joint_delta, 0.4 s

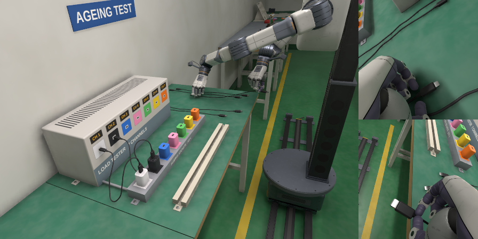R joints 38 -1 -82 105 31 -71 25, 271 221 78, -11 4 -99, 33 94 0, 0, tips 17 37 107, 19 52 109, 7 45 62, -10 44 55, -22 42 51. L joints 66 12 -96 49 47 -89 140, 649 205 -5, 12 0 -99, 1 -100 0, 10, tips 17 -29 106, 18 -65 107, 6 -43 75, -10 -41 66, -21 -39 60. Torso joints 755. Base. Camera 103 1477 608, 41 -77 -49, -90 -43 -7

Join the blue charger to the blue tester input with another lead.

R500500500499501500500500t502513493i503488491m500500500r500500500l500500500 L498499499498499502500490t500492497i501508496m500500497r500500497l500500498 B500500500
